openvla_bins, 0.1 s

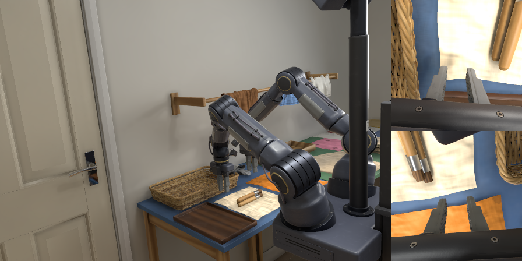R 268 183 1601, 10 98 19, -53 -11 84, 28. L 126 261 1512, 10 98 19, 62 9 -78, 27. Base. Camera 631, -9 -98 -20

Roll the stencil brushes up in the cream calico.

124 138 131 128 122 127 66 126 131 129 129 128 128 64 128 128 128
